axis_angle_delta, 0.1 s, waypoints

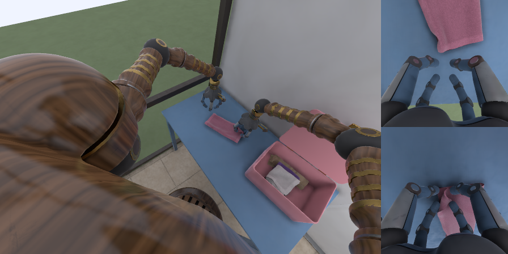R 725 26 815, -5 9 -99, -57 81 11, 44, tips 0 -32 179, 32 1 179, 0 32 179, -32 0 179. L 760 317 858, -8 -5 -100, -90 -43 9, 44, tips 0 32 179, 32 0 179, 0 -32 179, -32 0 179. Base. Head 35 58. Camera 96 42 1685, 43 30 -85, 57 -82 0

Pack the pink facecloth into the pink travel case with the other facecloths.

right position: 0.3 -0.4 0.1; rotation: -0.72 -0.67 -0.17 0.1; thumb: 0.0 -0.1 -0.1; index: 0.0 -0.1 0.0; middle: 0.0 0.0 0.0; ring: 0.0 0.0 0.0
left position: -0.1 0.0 0.3; rotation: -0.22 0.97 -0.06 0.1; gripper: 4.5; thumb: 0.0 0.0 0.0; middle: -0.1 -0.1 0.0; ring: -0.1 0.0 0.0
base: 0.0 0.0 0.0
head: -0.1 0.0
